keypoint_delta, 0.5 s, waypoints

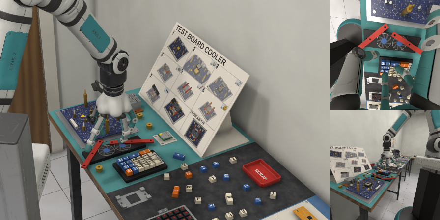R -114 985 1336, 0 100 -1, 96 0 -28, 55, tips 0 -35 147, 113 -37 129, 21 29 147, -21 29 147, -113 -36 129. Base. Camera 1085, 2 56 83, 100 -4 0

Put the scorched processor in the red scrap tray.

R453500641494499458502501544t500499500i500500500m500500500r500500500l500500500 B500500500
